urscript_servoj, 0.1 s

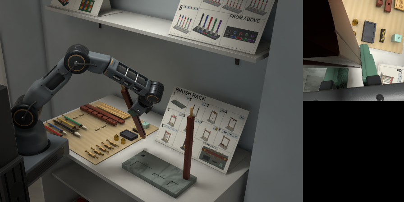R joints 60 38 84 -147 -90 11, 370 -331 244, 25 66 -71, 94 3 35, 22. Torso joints 496. Base. Camera -915 -1003 986, 82 37 -43, 42 -91 2
servoj([1.0450, 0.6628, 1.4669, -2.5650, -1.5700, 0.1910])
rq_move(196)
set_torso([0.496])
set_base([0.000, 0.000, 0.0000])

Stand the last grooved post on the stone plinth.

servoj([1.0752, 0.7156, 1.3635, -2.5751, -1.6503, 0.3592])
rq_move(255)
set_base([0.000, 0.000, 0.0001])
